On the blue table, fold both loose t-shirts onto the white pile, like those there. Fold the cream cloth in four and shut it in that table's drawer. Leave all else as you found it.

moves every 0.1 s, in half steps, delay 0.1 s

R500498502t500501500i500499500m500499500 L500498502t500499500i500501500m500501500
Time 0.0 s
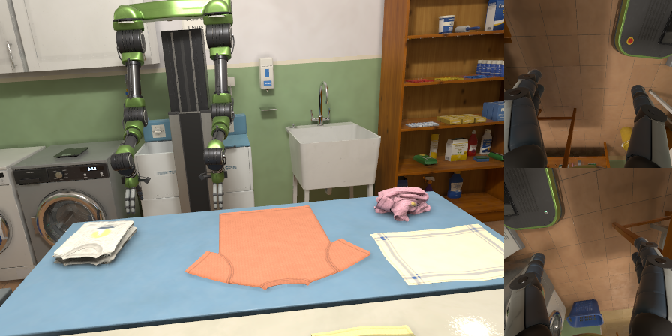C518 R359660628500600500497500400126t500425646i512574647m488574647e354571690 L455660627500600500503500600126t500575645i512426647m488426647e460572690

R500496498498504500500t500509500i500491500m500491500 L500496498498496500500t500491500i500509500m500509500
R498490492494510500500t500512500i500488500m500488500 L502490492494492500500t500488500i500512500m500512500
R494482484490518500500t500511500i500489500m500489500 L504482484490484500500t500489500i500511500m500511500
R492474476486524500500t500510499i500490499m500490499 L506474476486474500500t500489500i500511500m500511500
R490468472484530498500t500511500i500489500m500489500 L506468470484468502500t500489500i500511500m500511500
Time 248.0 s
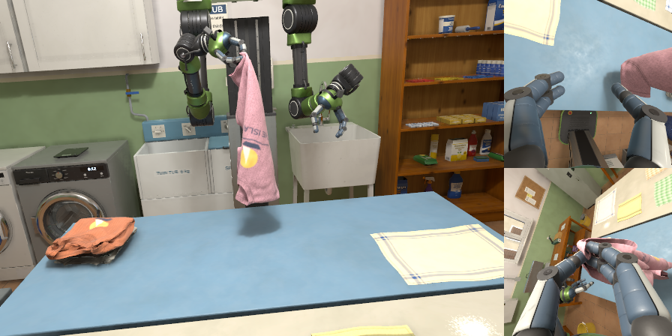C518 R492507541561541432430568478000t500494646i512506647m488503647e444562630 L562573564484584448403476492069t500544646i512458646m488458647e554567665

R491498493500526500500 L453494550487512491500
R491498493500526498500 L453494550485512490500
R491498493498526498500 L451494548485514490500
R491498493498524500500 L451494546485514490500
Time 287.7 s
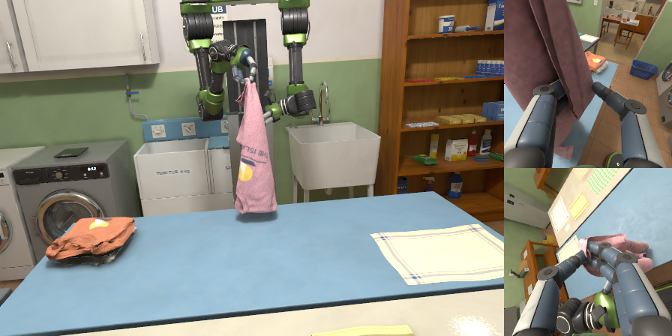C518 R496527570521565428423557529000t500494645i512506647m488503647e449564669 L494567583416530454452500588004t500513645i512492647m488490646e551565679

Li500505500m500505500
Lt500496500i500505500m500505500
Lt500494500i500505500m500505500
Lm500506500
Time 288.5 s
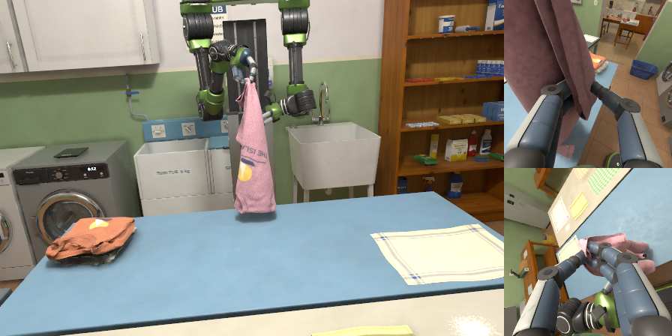C518 R496527570521565428423557529000t500494645i512506647m488503647e449564669 L494567583416530454452500588000t500509646i512497647m488496647e551565679

hold
hold
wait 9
R498498502 L505498507500498500500
R496498502500500502500 L515496511500496500500
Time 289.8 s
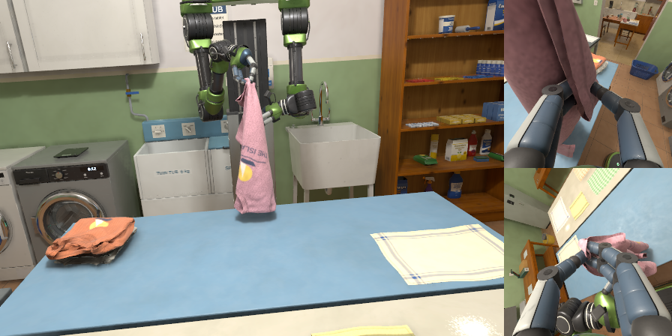C518 R496527570521565428423557529000t500494645i512506647m488503647e449564669 L494567583416530454452500588000t500508646i512498647m488496647e551565679

R494498501 L527492517500494500500
R492498503 L536488522500492498500
R490498503 L542484522500490498500
R488498503 L544482522502490496500
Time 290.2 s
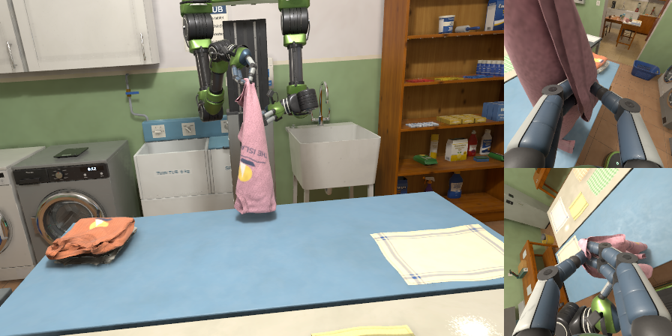C518 R495527569521566428423556529000t500494645i512506647m488503647e449564668 L498566585418530451449500586000t500508646i512498647m488496647e552566683

R488500501 L544480520502490496500
R486500501 L545476516502490496500
R486500501 L545474514502488498500
R486498501 L543472510502488498500
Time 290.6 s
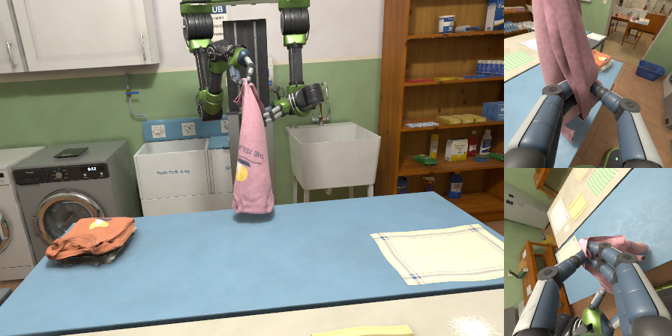C518 R493527569521566427423556529000t500494645i512506647m488503647e448565669 L505563588422533447444500583000t500508646i512498647m488496647e552566687

R488498503 L542468506502486496500
R488498503 L540466504505486494500
R488498503 L536462499505486492500
R488498501 L533458495507488493500
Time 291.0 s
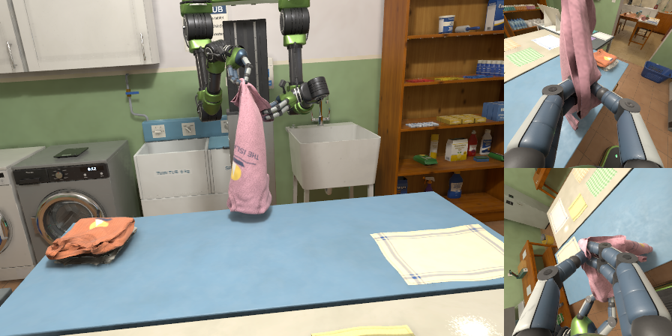C518 R491527569521566427423556529000t500494645i512506647m488503647e447565669 L512558589427535442438500578000t500508646i512498647m488496647e552566688

R488500501 L529456493507488495500
R488500501 L529456491507488495500
R490500501 L527454489505488494500
R490498503 L525454488505488492500
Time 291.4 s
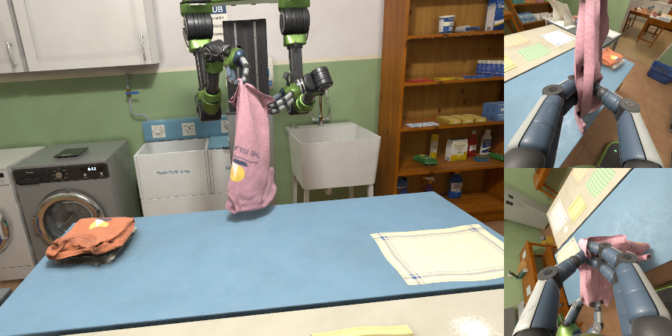C518 R490527569521566428423556529000t500494645i512506647m488503647e447565669 L517552587432540439433499574000t500508646i512498647m488496647e553566685

R490498503 L523454488505488492500
R490498503 L521452486505488494500
R488498503 L521452486507488495500
R488498501 L520452484507488495500
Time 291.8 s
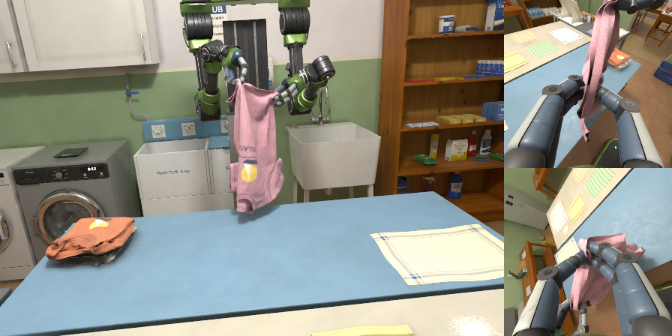C518 R488527569521566427423556529000t500494645i512506647m488503647e446565669 L521545584438545436428500569000t500508646i512498647m488496647e555565679

R488498501502494500500 L520454484509486493500
R486498501502486500500 L518454482509484493500
R486498501500480500500 L516454479509482491500
R486500501500478500500 L512456475511480491500
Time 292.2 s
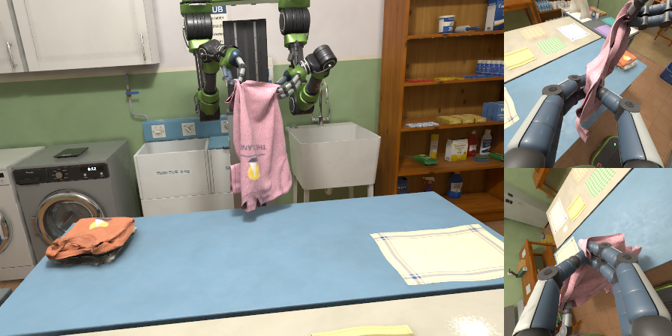C518 R486527569524566429421556526000t500494645i512506647m488503647e446565668 L525538581445550433423499564000t500508646i512498647m488496647e556564672

R486500501500476500500 L513456473511480491500
R484498500500478500500 L511458471511482493500
R486496503500480500500 L509462473509484495500
R488496503500482500500 L506468476507486495500
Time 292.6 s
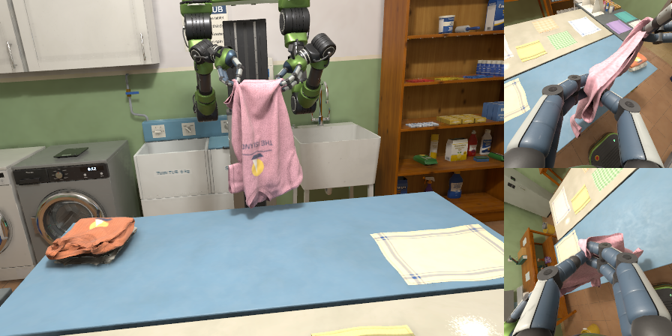C518 R484527568532566432419556516000t500494645i512506647m488503647e444564666 L527531576454556431417500555000t500508646i512498647m488496647e557561663

R492498503500486500500 L506476482506490497500
R494498501500490500500 L503482490504492496500
L503488494
hold
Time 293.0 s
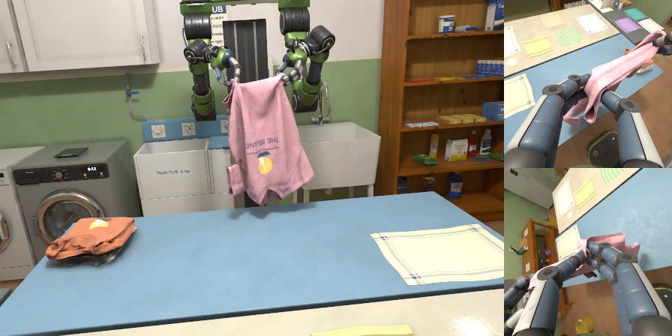C518 R483527568537566435418556510000t500494645i512506647m488503647e443564664 L528528573460560431414500550000t500508646i512498647m488496647e557559659

hold
hold
hold
hold
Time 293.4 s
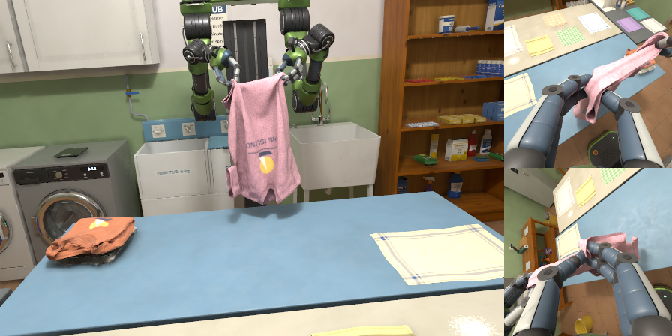C518 R483527568538566435418556510000t500494645i512506647m488503647e443564664 L528527573460560431413500550000t500508646i512498647m488496647e557559658

hold
R502500504
hold
hold
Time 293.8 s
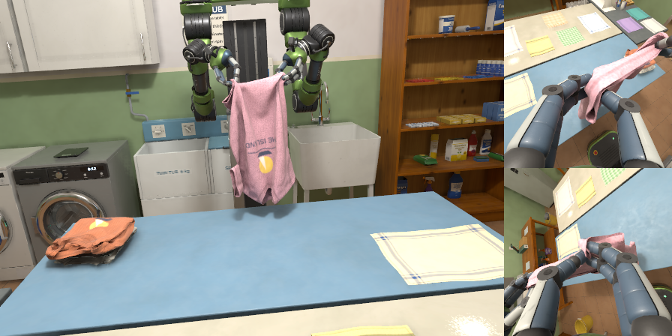C518 R483527568538566435418556510000t500494645i512506647m488503647e443564664 L528527573460560431413500550000t500508646i512498647m488496647e557559658

hold
hold
hold
hold
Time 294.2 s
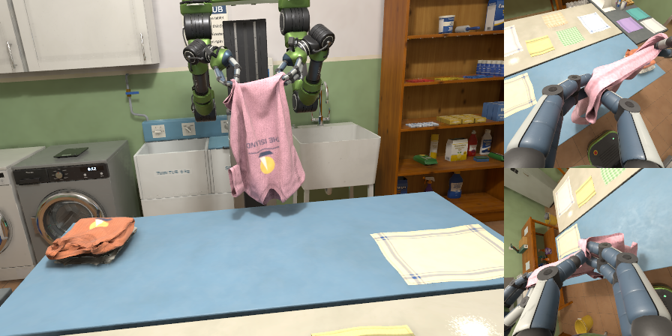C518 R483527569538566435418556510000t500494645i512506647m488503647e443564664 L528527573460560431413500550000t500508646i512498647m488496647e557559658

hold
hold
hold
hold
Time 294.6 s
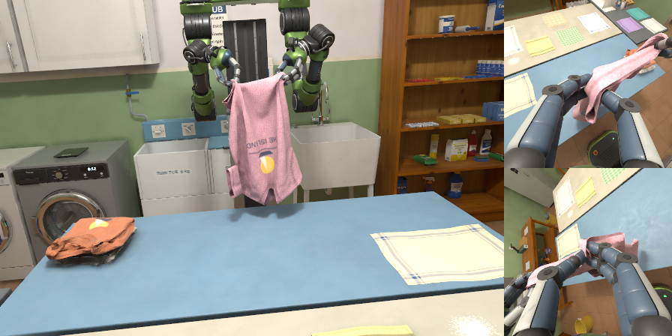C518 R483527568538566435418556510000t500494645i512506647m488503647e443564664 L528527573460560431413500550000t500508646i512498647m488496647e557559658

hold
hold
hold
hold
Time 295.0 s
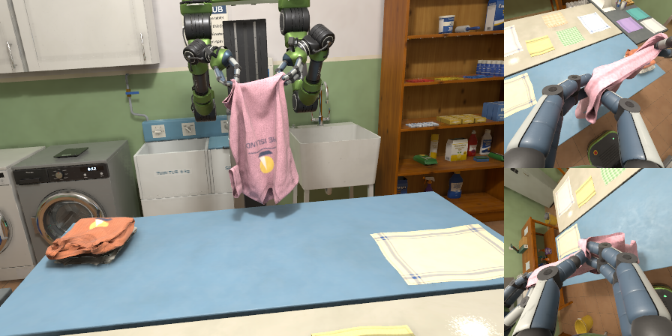C518 R483527568538566435418556510000t500494645i512506647m488503647e443564664 L528527573460560431413500550000t500508646i512498647m488496647e557559658

hold
hold
hold
hold
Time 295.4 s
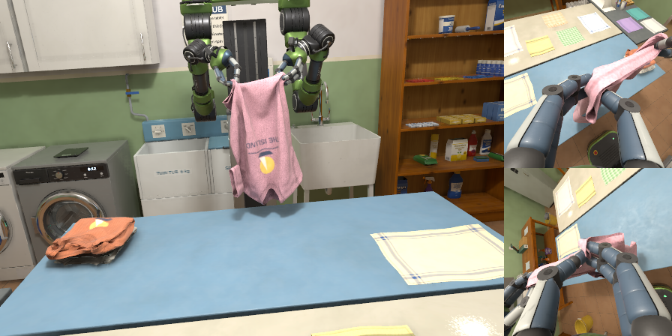C518 R483527568538566435418556510000t500494645i512506647m488503647e443564664 L528527573460560431413500550000t500508646i512498647m488496647e557559658

hold
hold
hold
hold
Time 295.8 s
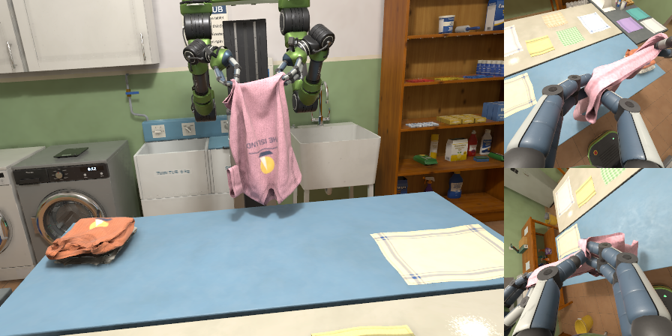C518 R483527568538566435418556510000t500494645i512506647m488503647e443564664 L528527573460560431413500550000t500508646i512498647m488496647e557559658

hold
hold
hold
hold
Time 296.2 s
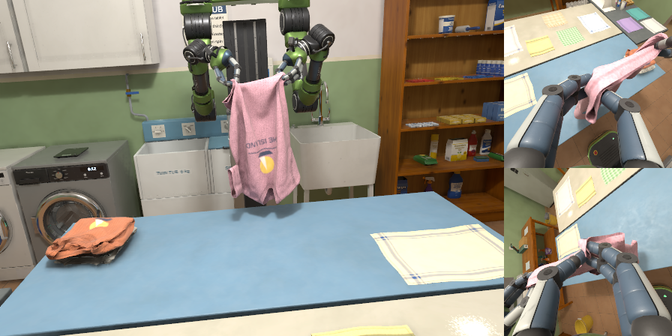C518 R483527568538566435418556510000t500494645i512506647m488503647e443564664 L528527573460560431413500550000t500508646i512498647m488496647e557559658

hold
hold
hold
hold
